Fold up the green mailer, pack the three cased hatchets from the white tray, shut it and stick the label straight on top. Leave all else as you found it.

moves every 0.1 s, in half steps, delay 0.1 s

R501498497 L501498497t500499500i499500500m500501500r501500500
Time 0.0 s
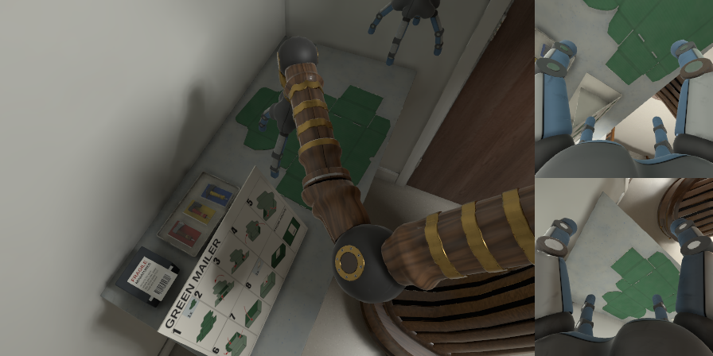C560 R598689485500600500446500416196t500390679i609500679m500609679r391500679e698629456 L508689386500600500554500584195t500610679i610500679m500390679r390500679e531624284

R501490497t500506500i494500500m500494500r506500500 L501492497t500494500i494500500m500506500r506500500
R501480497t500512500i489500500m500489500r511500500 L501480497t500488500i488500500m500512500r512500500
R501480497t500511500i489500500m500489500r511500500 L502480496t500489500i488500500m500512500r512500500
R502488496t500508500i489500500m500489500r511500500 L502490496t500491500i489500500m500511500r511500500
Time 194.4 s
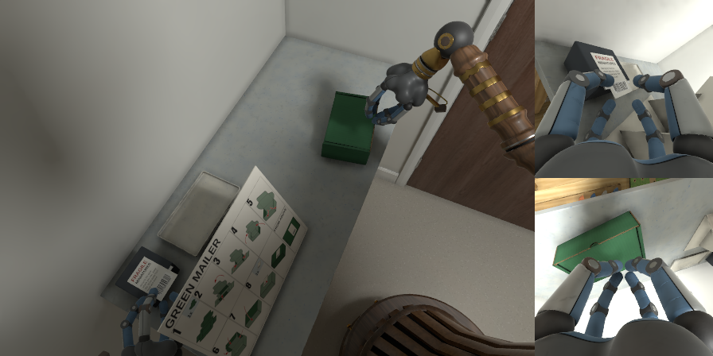C560 R568702420455589499412455486014t500484679i517500679m500516679r484500679e647662330 L418721291486522596497403522054t500536679i537500679m500463679r463500679e511647199

L502498531t500497500i498500500m500502500r502500500
L501500518t500495500i495500500m500504500r504500500
L501502506t500495500m500504500r504500500
L501502498t500495500i495500500m500504500r505500500
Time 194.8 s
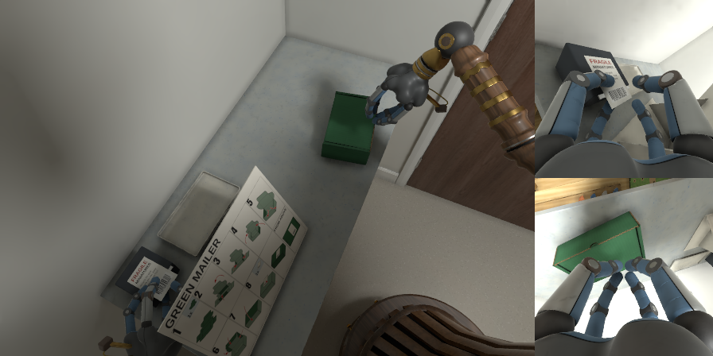C560 R568702420455589499412455486014t500484679i517500679m500516679r484500679e648662330 L417721297486523596497403523049t500534679i535500679m500465679r464500679e510647202

L503500500t500495500i495500500m500504500r505500500
L503500500t500495500i495500500m500504500r505500500
L504500501t500495500i495500500m500505500r505500500
L503500500t500495500i495500500m500505500r505500500
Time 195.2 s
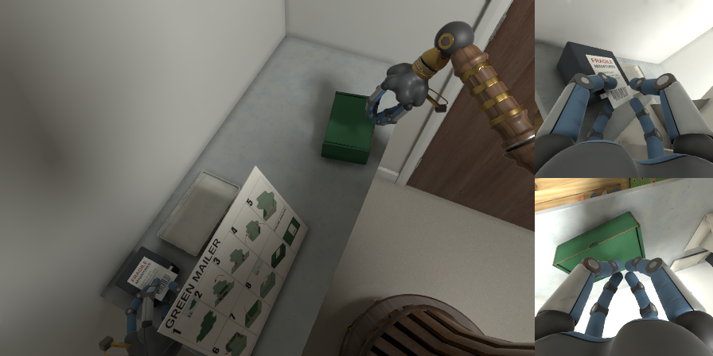C560 R568702420455589499412455486014t500484679i517500679m500516679r484500679e648662330 L417722297486523596497403523038t500527679i529500679m500469679r470500679e509647203

L503502500t500495500i495500500m500505500r505500500
Lt500495500i495500500m500505500r505500500
Lt500494500i495500500m500505500r505500500
Lt500494500i495500500m500505500r505500500
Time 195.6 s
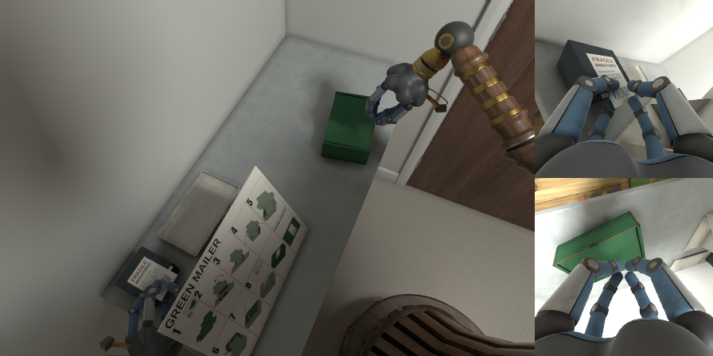C560 R568702420455589499412455486014t500484679i517500679m500516679r484500679e648662330 L417723297486523596497403523027t500521679i524500679m500475679r476500679e509647203

Lt500494500i494500500m500505500r505500500
Lt500494500i494500500m500505500r505500500
L504498498t500494500i494500500m500505500r506500500
L511498495t500494500i494500500m500501500r506500500
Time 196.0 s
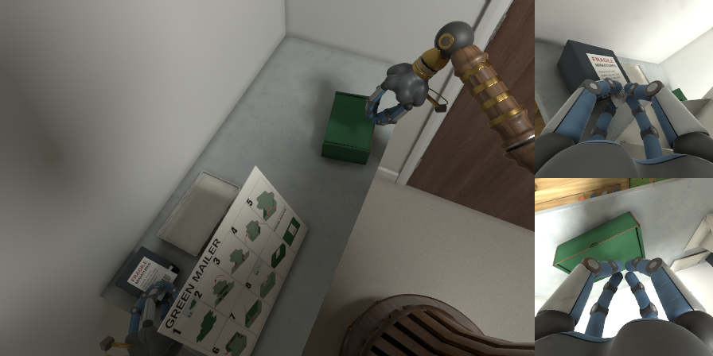C560 R568702420455589499412455486014t500484679i517500679m500516679r484500679e648662330 L417723297486523596497403523014t500514679i517500679m500480679r481500679e509647203

L519496491t500494499i494500499r506500499
L518488489501500498500i493500499r507500499
L516476485501500496500i492501499r507500499
L506454482501500491500t500497499r507500499
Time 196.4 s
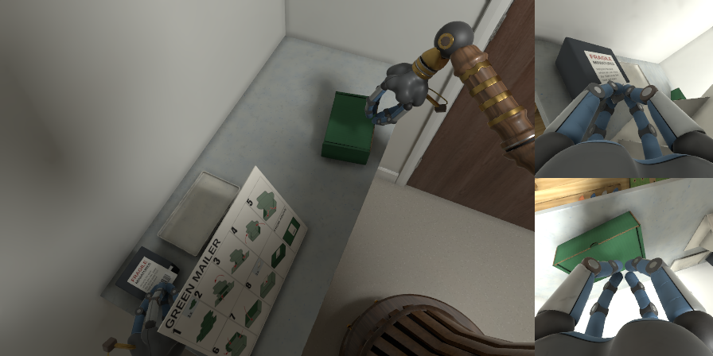C560 R568702420455589499412455486014t500484679i517500679m500516679r484500679e648662330 L419723296486523596496403522009t500509680i513499680m503480680r486500680e512648201

L493436482501500488500t500496498i494501497m499504498r505500497
L486428485501500486500t500493497i491501495m500507497r508501495e487474453
L485426487501500486500m500507497
L476418492502500491500t500495497i492501495r507501496
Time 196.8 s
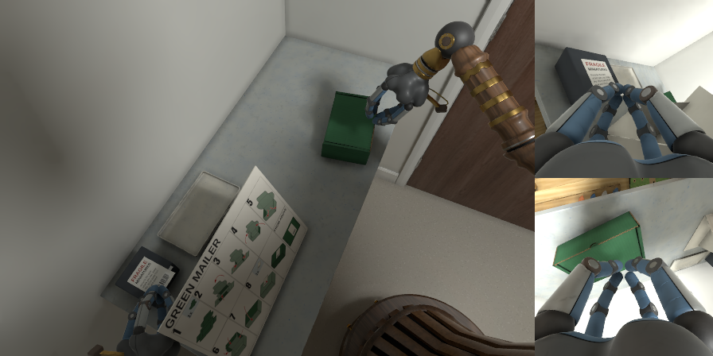C560 R568702420455589499412455486014t500484679i517500679m500516679r484500679e648662330 L418711292487524596488403522005t500508680i512498681m500484678r488499680e514646191

L467410498501500496500m500503499
L460404503
L459400505501500498500
L468400509502498497500i493501496r506501496
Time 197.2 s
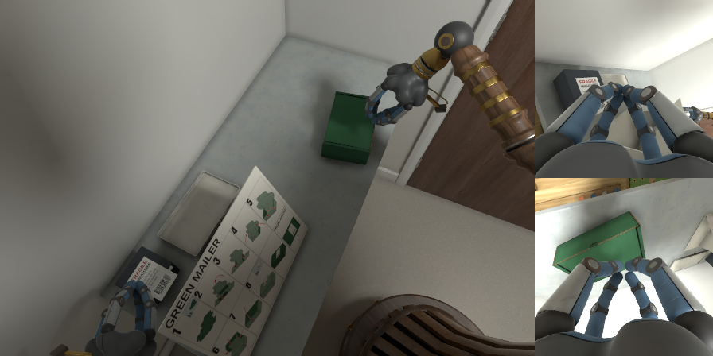C560 R568702420455589499412455486014t500484679i517500679m500516679r484500679e647662330 L411692292488525596483404522002t500508680i512498680m500486678r488499680e509638183

L482402511504494495500t500496497
L503400512506486492500r506500497
L523396512507480488500i493500496e520474443
L541394515508478486500e521464434
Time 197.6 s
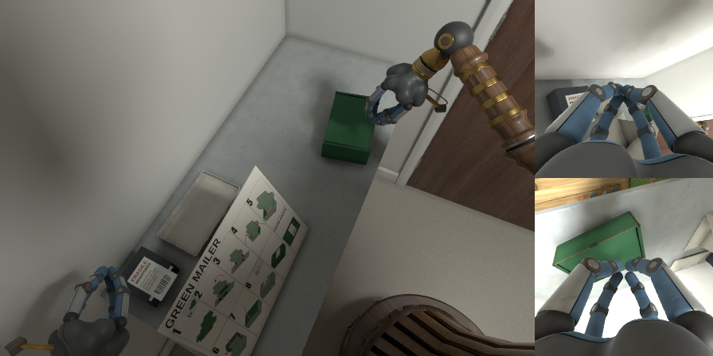C560 R568702420455589499412455486014t500484679i517500679m500516679r484500679e648662330 L406671294484524596477405520002t500508679i512498680m500486678r488498679e506631175

L545404516508478486500t500497498
L532442511505486489500
L512480504i494500497
hold
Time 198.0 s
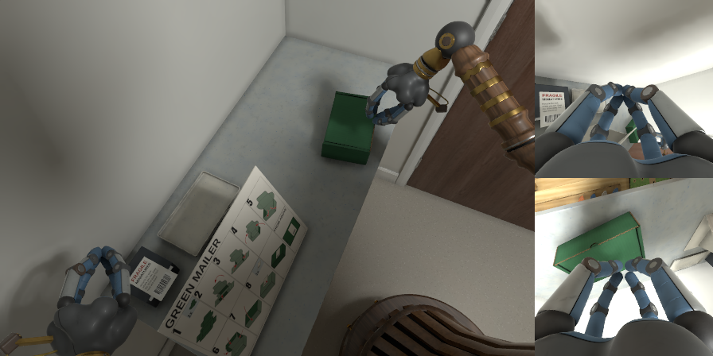C560 R569702420455589499412455486014t500484679i517500679m500516679r484500679e647662330 L413651297472522593465407511003t500508679i512498680m500486678r488498680e509622161

Lr505500497
L504498498502500501500
hold
hold
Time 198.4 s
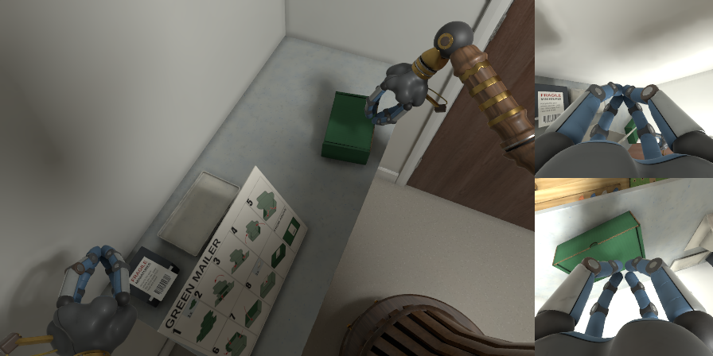C560 R568702420455589499412455486014t500484679i517500679m500516679r484500679e647662330 L412652297472521594465407511003t500508679i512498680m500486678r488498679e510623162

R504498498 Lt500497498
R504498498
Li495499497
hold
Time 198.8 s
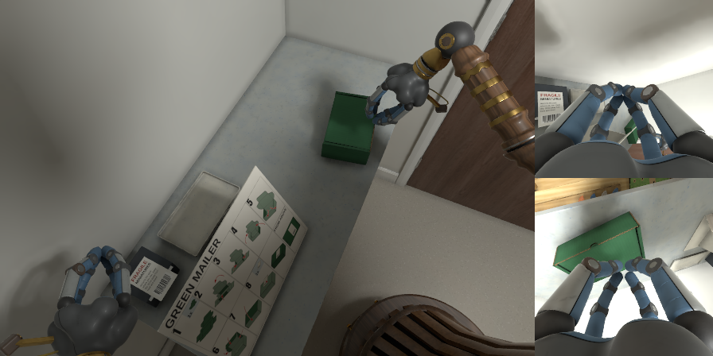C560 R568702419455589499412455486014t500484679i517500679m500516679r484500679e648662329 L413652297472521594465407511003t500508679i512498680m500486678r488498679e510623162

hold
L481530486496510512500t500501499i498499498m500500499r502499498
L460566470493518527500t500513501i510499500m500491501r490499500
L455582467493520530500t500524501i524499500m500481501r477499500
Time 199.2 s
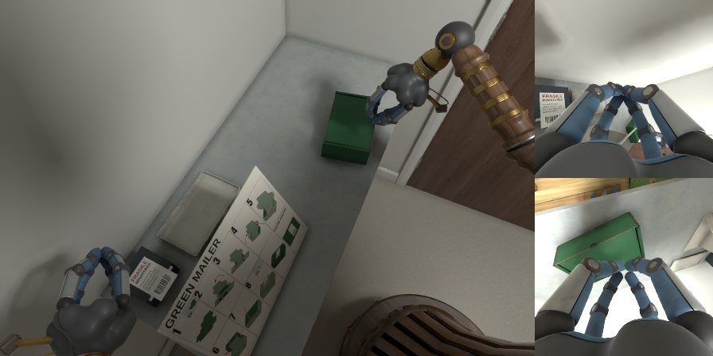C560 R569702419455589499412455486014t500484679i517500679m500516679r484500679e648662329 L411654296474521594469406513003t500508678i512497680m500486678r487498679e510625164

L459582468493520527500t500523500i526500500m500479501r475500500
L472582470493516522500t500519499i519501500m500485501r482501500
L486582472494510518500t500509500i509502500
L501584476496506509500r497501500
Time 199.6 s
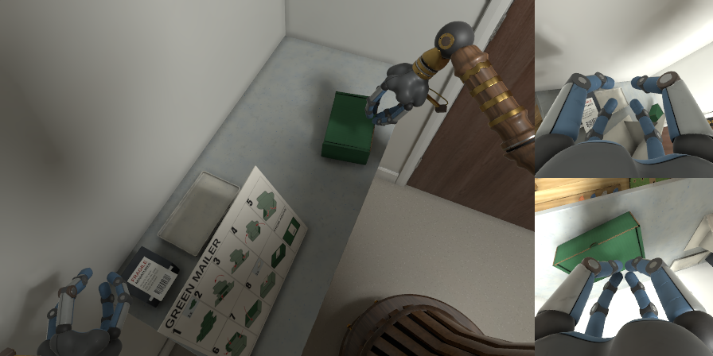C560 R568702419455589499412455486014t500484679i517500679m500516679r484500679e648662329 L402673289484521596491402520048t500534678i536497679m500466678r465498679e506634178

L513586479496502505500i500501500
L525584483i499501500r500501500
L532578486t500499500r501501500
L539566491
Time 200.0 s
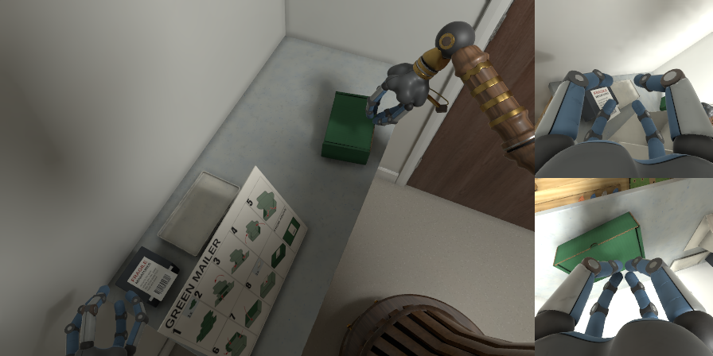C560 R569702419455589499412455486014t500484679i517500679m500516679r484500679e648662329 L404693284485522596497402522055t500538679i538499679m500464679r462499679e507639186

L543556492
L548552493i499501500r501501500
L548544493
L531524498
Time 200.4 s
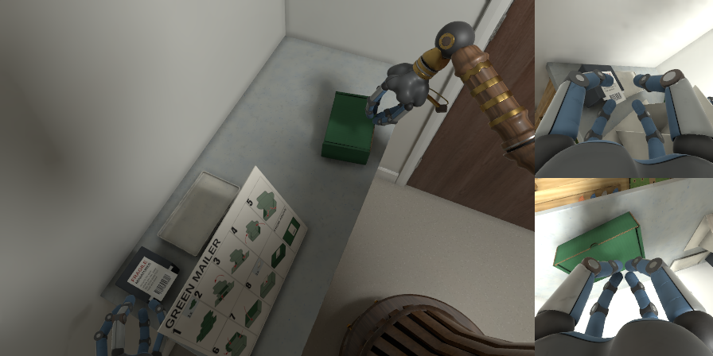C560 R568702419455589499412455486014t500484679i517500679m500516679r484500679e648662329 L413707282485522596497403522054t500537679i538499679m500464679r463500679e513644189

hold
L503498500
hold
hold
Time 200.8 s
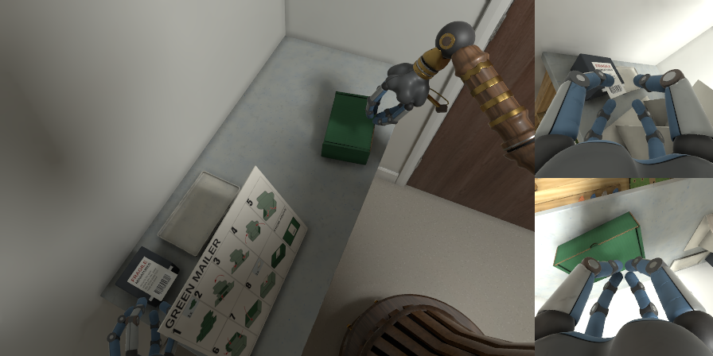C560 R568702419455589499412455486014t500484679i517500679m500516679r484500679e648662329 L416710282485523596497403523054t500537679i537500679m500464679r463500679e516646189

hold
hold
R502500501 L501494498
hold
hold
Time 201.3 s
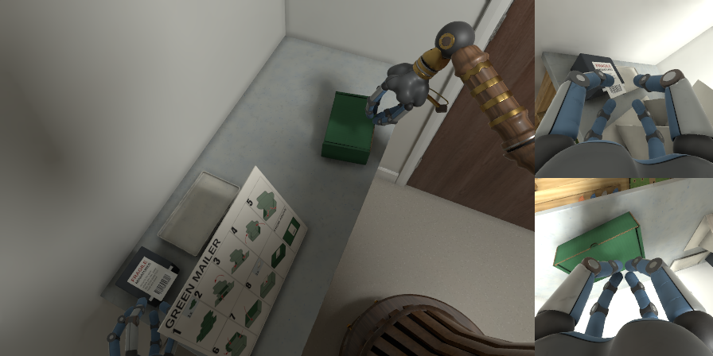C560 R568702420455589499412455486014t500484679i517500679m500516679r484500679e648662330 L416710282485523596497403523054t500537679i537500679m500464679r463500679e516646189

hold
L509532519
L513562539
L512554548
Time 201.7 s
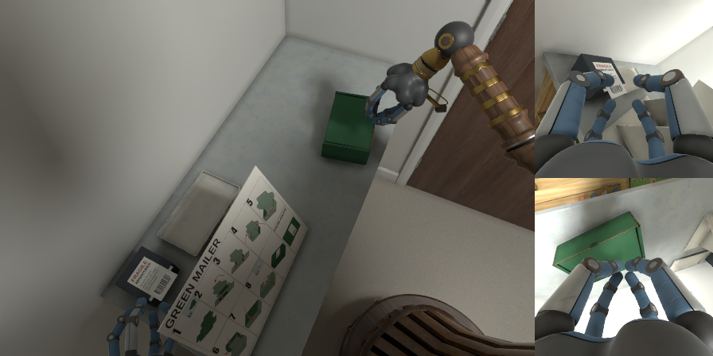C560 R568702420455589499412455486014t500484679i517500679m500516679r484500679e647662330 L416712283485523596497403523054t500537679i537500679m500464679r463500679e515646191

L502526544
L499508542
L500502537t500497500i496500500m500503500r502500500
L502500521t500495500i494500500m500505500r504500500
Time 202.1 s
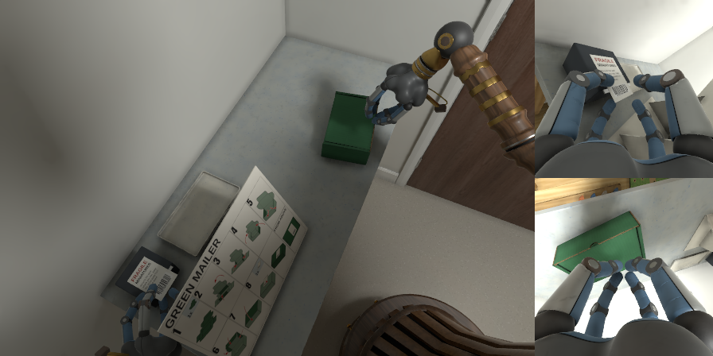C560 R568702420455589499412455486014t500484679i517500679m500516679r484500679e648662330 L417721294486523596497403522054t500537679i537500679m500464679r463500679e511647200

L502500507t500495500i494500500m500505500r504500500
L501500498t500495500i494500499m500505500r504500500
L503502500t500495500i494500499m500505500r504500500
L503502500t500495500i494500500m500505500r504500500
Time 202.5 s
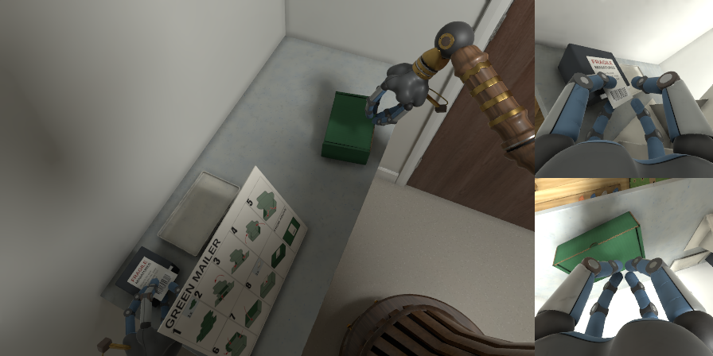C560 R568702420455589499412455486014t500484679i517500679m500516679r484500679e648662330 L417721296485523596497403523042t500531679i530500679m500469679r468500679e510647202

Lt500495500m500505500r505500500
L503500500t500495500i495500500m500505500r505500500
L503502500t500495500i495500500m500506500r505500500
Lt500495500i495500500m500506500r505500500
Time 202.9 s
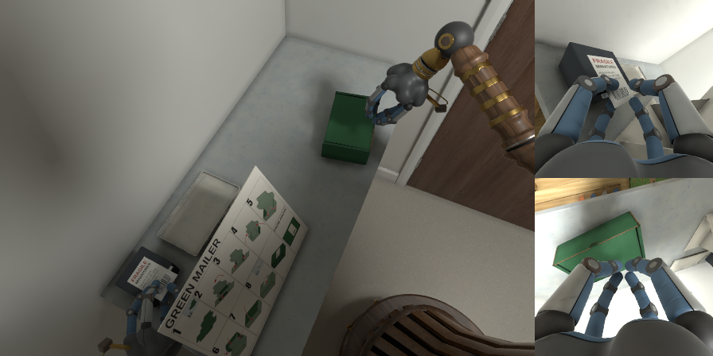C560 R568702420455589499412455486014t500484679i517500679m500516679r484500679e648662330 L417722296485523596497403523029t500524679i524500679m500475679r473500679e510647203

Lt500495500i495500500m500506500r505500500
Lt500495500i494500500m500506500r505500500
L503498500t500495500i494500500m500506500r505500500
Lt500495500i494500500m500507500r505500500
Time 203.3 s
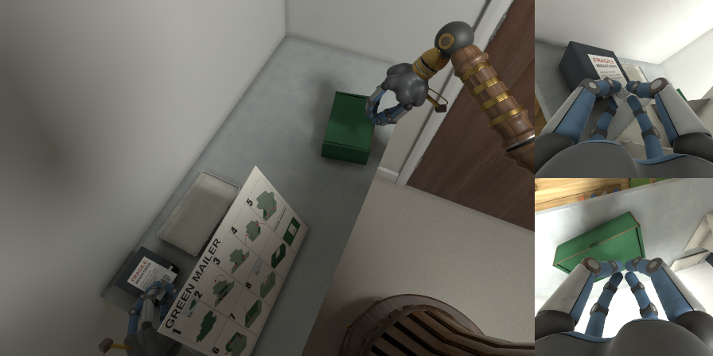C560 R568702420455589499412455486014t500484679i517500679m500516679r484500679e648662330 L417723296485523596497403523018t500519679i519500679m500481680r478500679e509647203

Lt500494500i493500500m500502499r506499500
Lt500494499i493499499r507498499
Lt500494500i493499499r507498499
Lt500494500i493500499r507499500
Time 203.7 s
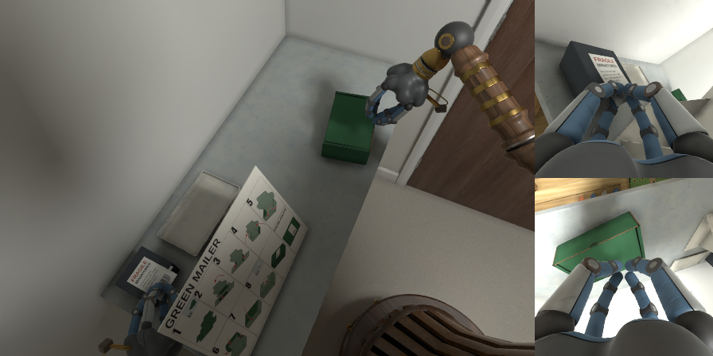C560 R568702420455589499412455486014t500484679i517500679m500516679r484500679e648662330 L417723296485523596497403523010t500512679i512500680m500482680r484501679e509647203

Lr506499500
Li494501498r507500499
Lt500495497i492501496m500505498r506500497
L503500500t500493496i490501494m500508496r508500495
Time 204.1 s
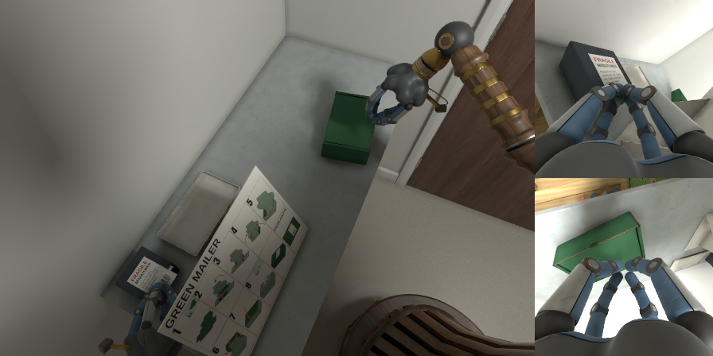C560 R568702420455589499412455486014t500484679i517500679m500516679r484500679e648662330 L417723296485523596497403523009t500510681i511499682m500481680r487500681e509647203

L503502500r507500495
Li490501496r508500496
Li490500496r507500496
hold
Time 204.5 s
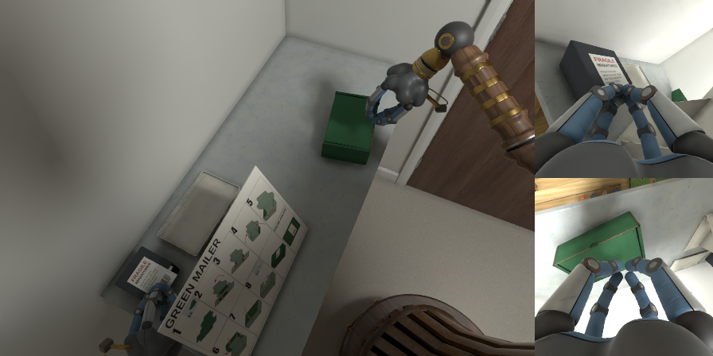C560 R568702420455589499412455486014t500484679i517500679m500516679r484500679e648662330 L417723296485523596497403522008t500509680i511499681m500482680r488500680e509647204

Lt500494496i491500495
hold
hold
L511498495t500495497i492499496r506499497
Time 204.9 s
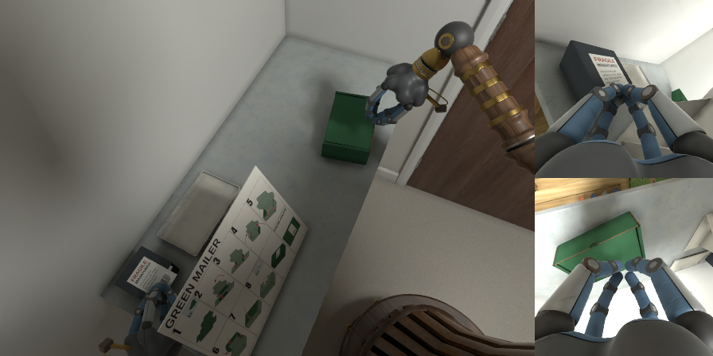C560 R568702420455589499412455486014t500484679i517500679m500516679r484500679e648662330 L416723297485523596497403522008t500510680i510499681m500482680r488500680e509647204

L519496491
L523494489
L519490487i492499496
L512472484499502494500t500496497m494509496
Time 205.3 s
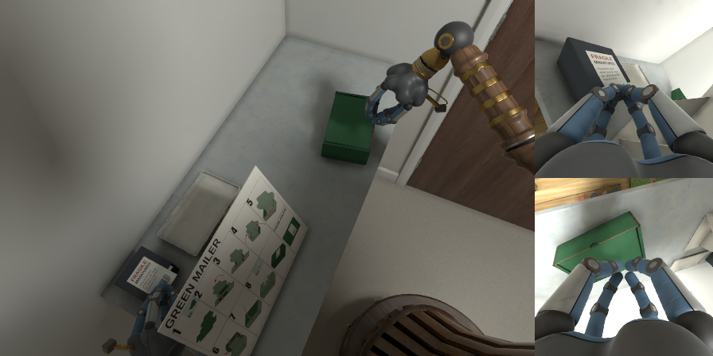C560 R568702420455589499412455486014t500484679i517500679m500516679r484500679e648662330 L419723296485523596497403522009t500509680i510498681m507481681r488499680e512648202

L500448480501500488500i493499496e500486460
L492436484502500487500i494499496
L489438487501500488500r505499497
L489438487501500488500
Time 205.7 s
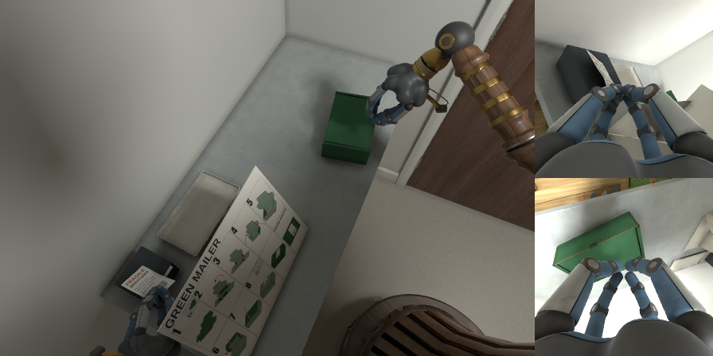C560 R568702419455589499412455485014t500484679i517500679m500516679r484500679e648662329 L418712292487523596489403522008t500510679i510498681m502482680r488499680e514646194

L491440488501500488500t500496498i494498497
L496462492t500497497r505499497
hold
L503496500i495498497
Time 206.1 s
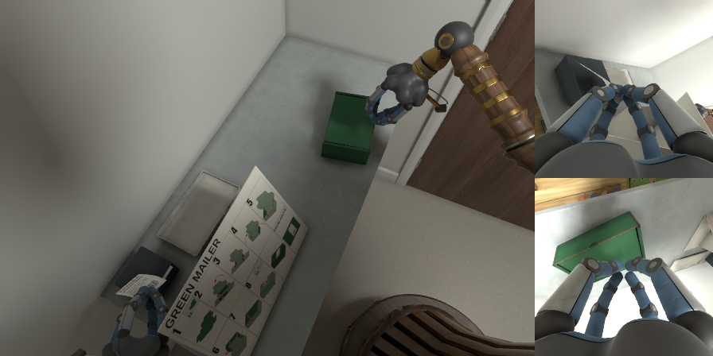C560 R568702420455589499412455486014t500484679i517500679m500516679r484500679e648662330 L416703290488524596483404522008t500510678i510498680m502483680r488499679e513643187

Lt500497498
hold
hold
Li495497497
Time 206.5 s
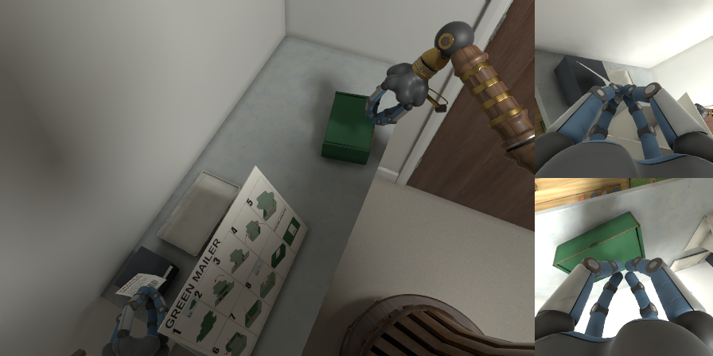C560 R568702420455589499412455486014t500484679i517500679m500516679r484500679e648662330 L416703290488524596483404522008t500510678i510498680m502483680r488499679e513643187

L500490500
L485456504
L468422506i496497498
L462406507
L467406508501498498500t500498498
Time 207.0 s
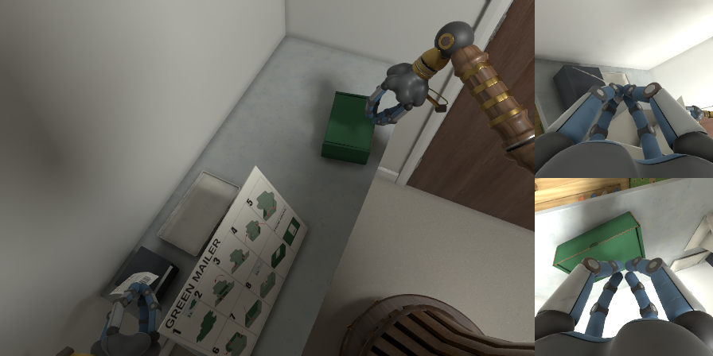C560 R568702420455589499412455486014t500484679i517500679m500516679r484500679e648662330 L412695291488524596483404522008t500510678i510498680m502483680r488499679e510640184

L477406511502496497500
L490406510504492495500
L506404512504486491500e506474455
L522402514507482488500e516472445
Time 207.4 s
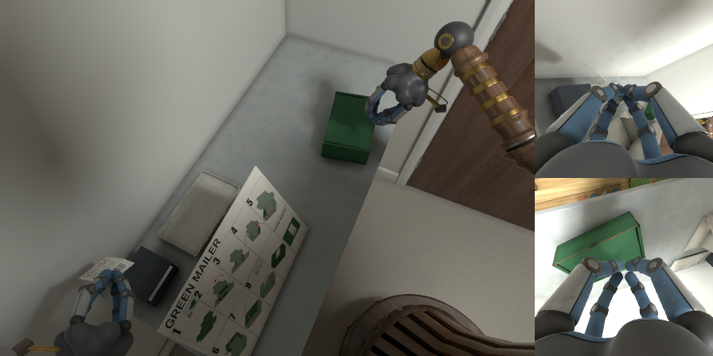C560 R568702420455589499412455486014t500484679i517500679m500516679r484500679e648662330 L406674293486524596480404521009t500511678i510498680m502483680r488499679e506633178

L537402514508480486500
L541410515509478484500
L528444508505486489500
L512480504
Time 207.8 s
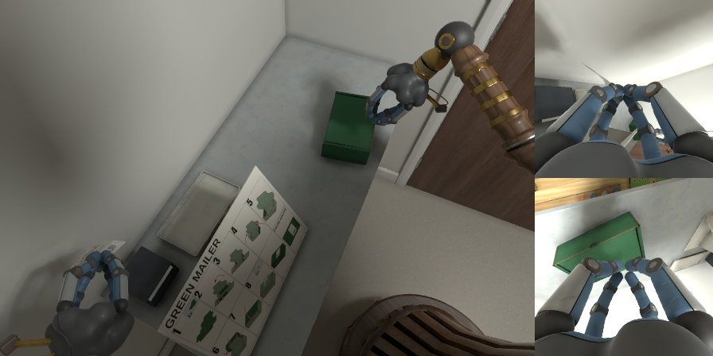C560 R568702420455589499412455486014t500484679i517500679m500516679r484500679e648662330 L413652297472521594466407511009t500511678i510498680m502483680r488499679e510623162

hold
hold
hold
hold
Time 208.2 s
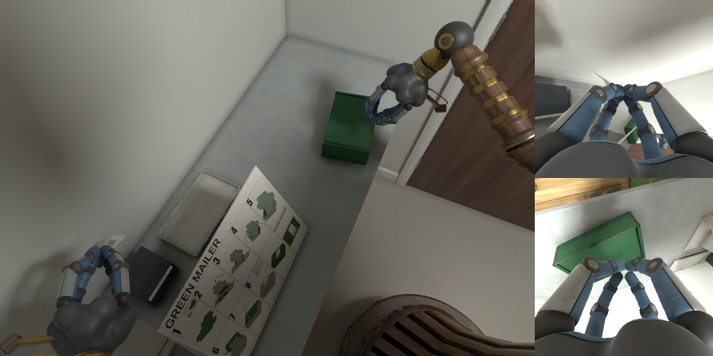C560 R568702420455589499412455486014t500484679i517500679m500516679r484500679e647662330 L413652297472521594465407511009t500511678i510498680m502483680r488499679e510624162

L505496496
hold
Li496496498
L504498501
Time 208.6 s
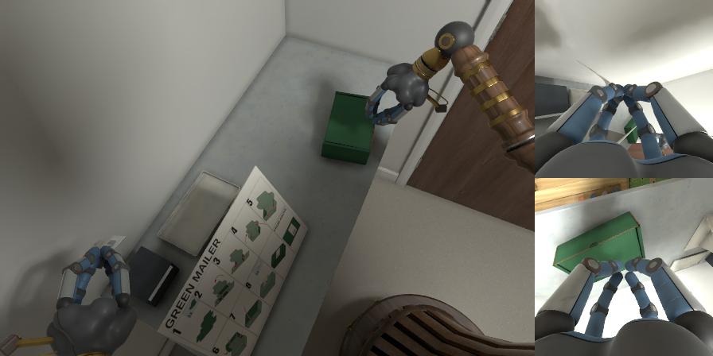C560 R568702420455589499412455486014t500484679i517500679m500516679r484500679e648662330 L413652297472521594465407511009t500511678i510498680m502483680r488499679e510624162

hold
hold
hold
B501498501
B504491503
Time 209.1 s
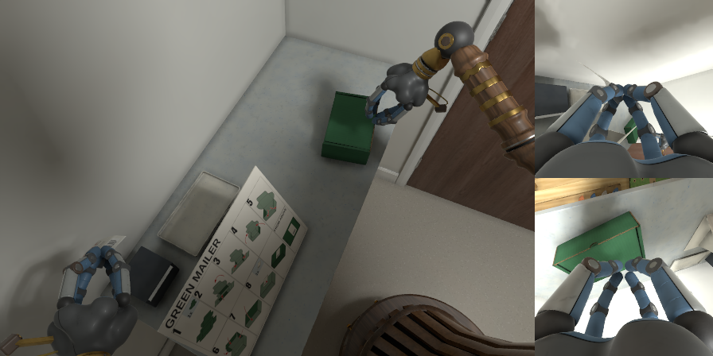C560 R568702420455589499412455486014t500484679i517500679m500516679r484500679e648662330 L413652297472521594465407511009t500511678i510498680m502483680r488499679e510624162

B508480507
B513469510
B517460513
B520453515
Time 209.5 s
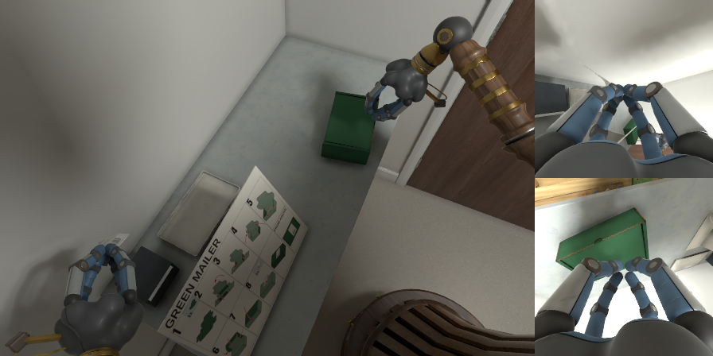C560 R569702427455589499412455483014t500484679i517500679m500516679r484500679e652662342 L417652301470521593465407510009t500511678i510498680m502483680r488499679e520624171

Lr504498498 B522447518
B524443519
B525441520
B526441521
